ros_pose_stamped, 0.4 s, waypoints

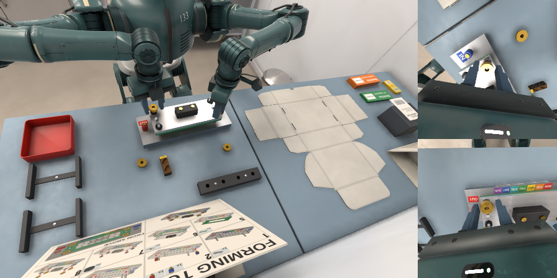R 343 -126 937, -1 2 -100, -7 100 2, 37. L 421 63 937, 0 1 -100, 67 -74 -1, 36. Base. Camera 769 -238 1440, -43 36 -83, 45 88 16
right_pose: {position: {x: 0.3433, y: -0.1262, z: 0.9369}, orientation: {x: 0.034, y: -0.999, z: -0.009, w: 0.003}}
right_gripper: {position: 0.0367}
left_pose: {position: {x: 0.4208, y: 0.0630, z: 0.9371}, orientation: {x: -0.933, y: -0.359, z: -0.002, w: 0.004}}
left_gripper: {position: 0.0357}
base: {forward: 0.0000, left: 0.0000, turn_left: 0.000}

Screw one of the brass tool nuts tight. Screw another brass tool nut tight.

right_pose: {position: {x: 0.3432, y: -0.1263, z: 0.9365}, orientation: {x: 0.493, y: -0.870, z: -0.010, w: 0.001}}
left_pose: {position: {x: 0.4208, y: 0.0627, z: 0.9370}, orientation: {x: -0.661, y: -0.750, z: -0.002, w: 0.004}}
base: {forward: 0.0001, left: 0.0000, turn_left: 0.000}
